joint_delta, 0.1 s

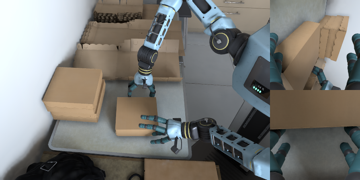R joints 21 119 -62 127 94 -31 53, 307 -442 35, 22 8 -97, 76 -64 12, 91, tips 18 -53 131, 19 54 131, -19 53 131, -19 -53 131. L joints 86 -7 -120 93 -5 -44 -64, 430 -251 92, 54 -75 -37, 29 -24 93, 112, tips 19 66 131, 19 -66 131, -19 -66 131, -19 66 131. Torso joints 570. Camera 775 64 842, -44 -51 -74, -76 65 1

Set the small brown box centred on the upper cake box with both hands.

R516519516514528478490501t500500499i500501500m500501500r500499500 L524493514504534502487500t500500500m500500500r500500500
